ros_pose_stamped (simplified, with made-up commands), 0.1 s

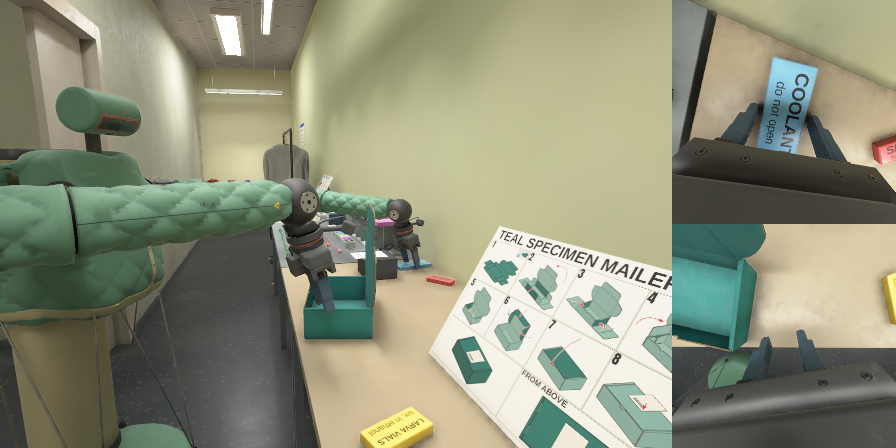R 787 -287 126, 22 14 -97, 54 -84 0, 36. L 991 400 17, 23 12 -97, 47 -88 0, 70. Base. Camera 918 -970 404, -15 97 -17, 99 15 -1
right_pose: {position: {x: 0.7870, y: -0.2872, z: 0.1261}, orientation: {x: -0.952, y: -0.277, z: -0.126, w: 0.037}}
right_gripper: {position: 0.0355}
left_pose: {position: {x: 0.9915, y: 0.4003, z: 0.0166}, orientation: {x: -0.961, y: -0.243, z: -0.129, w: 0.031}}
left_gripper: {position: 0.0696}
base: {forward: 0.0000, left: 0.0000, turn_left: 0.000}

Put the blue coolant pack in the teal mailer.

right_pose: {position: {x: 0.7869, y: -0.2870, z: 0.1258}, orientation: {x: -0.952, y: -0.277, z: -0.126, w: 0.037}}
right_gripper: {position: 0.0625}
left_pose: {position: {x: 0.9914, y: 0.4005, z: 0.0167}, orientation: {x: -0.961, y: -0.242, z: -0.128, w: 0.031}}
left_gripper: {position: 0.0656}
